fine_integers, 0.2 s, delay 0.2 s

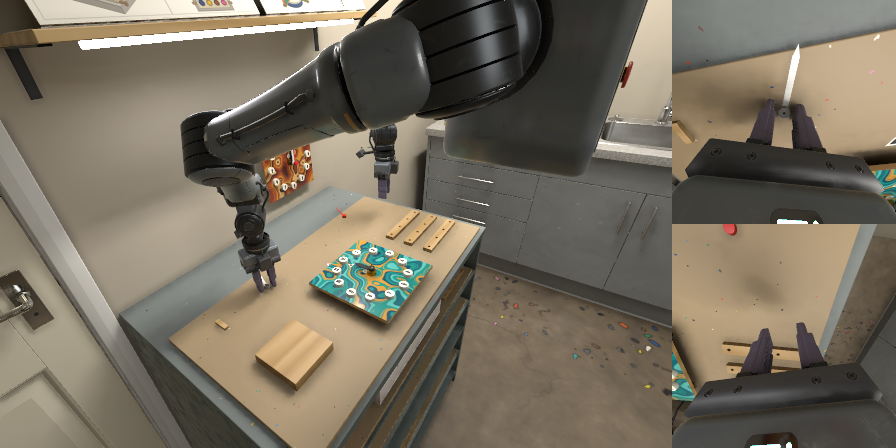R 453 -341 104, 0 0 -100, 30 -95 0, 36. L 525 171 25, 0 0 -100, -35 -94 0, 27. Base. Camera -86 584 633, 55 -66 -52, -79 -61 -7
45324,-34102,10421,31041,4835,-28,3559,52546,17074,2533,30893,-5601,-46,2725,0,0,0

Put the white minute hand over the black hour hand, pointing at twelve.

45324,-34111,10414,31041,4835,-29,3559,52540,17074,2532,30891,-5599,-33,25,1,8,0
